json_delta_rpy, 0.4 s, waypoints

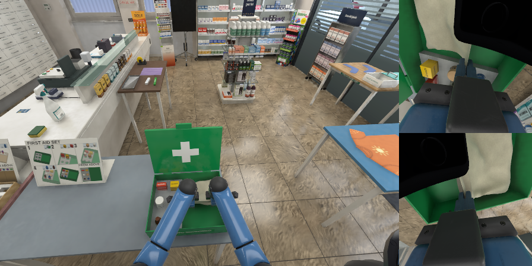R 483 -111 891, 17 0 -99, 99 -1 17, 4. L 484 15 891, 17 0 -99, -99 1 -17, 6. Base. Camera 113 -7 1727, 73 -6 -68, -8 -100 0

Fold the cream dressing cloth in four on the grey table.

{"right": {"position": {"x": -39.9, "y": 3.2, "z": -40.0}, "rotation": {"roll": -0.3, "pitch": 0.4, "yaw": -0.1}, "grip": 0.06}, "left": {"position": {"x": -39.9, "y": 3.2, "z": -40.0}, "rotation": {"roll": 0.2, "pitch": -0.9, "yaw": 0.1}, "grip": 0.06}, "base": {"forward": 0.2, "left": -0.1, "turn_left": 0.0}}
